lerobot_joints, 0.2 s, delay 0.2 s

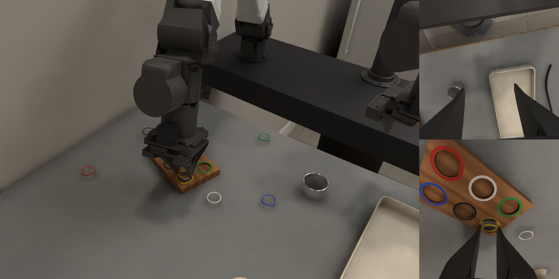R joints 17 33 95 34 90 0, 466 -173 32, 29 10 -95, -30 95 1, 24. L joints 34 6 106 66 91 32, 269 132 142, 4 -1 -100, 5 100 -1, 75. Camera 790 143 480, -60 -48 -64, -63 78 1
{"right_j1.pos": 17.2, "right_j2.pos": 32.9, "right_j3.pos": 95.1, "right_j4.pos": 34.4, "right_j5.pos": 89.6, "right_j6.pos": -0.3, "right_grip.pos": 32, "left_j1.pos": 34.4, "left_j2.pos": 5.7, "left_j3.pos": 106.2, "left_j4.pos": 66.1, "left_j5.pos": 90.8, "left_j6.pos": 31.8, "left_grip.pos": 100}

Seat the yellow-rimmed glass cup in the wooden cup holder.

{"right_j1.pos": 17.2, "right_j2.pos": 32.9, "right_j3.pos": 95.1, "right_j4.pos": 33.0, "right_j5.pos": 89.5, "right_j6.pos": -0.3, "right_grip.pos": 30, "left_j1.pos": 34.4, "left_j2.pos": 5.7, "left_j3.pos": 106.2, "left_j4.pos": 66.1, "left_j5.pos": 90.8, "left_j6.pos": 31.8, "left_grip.pos": 100}
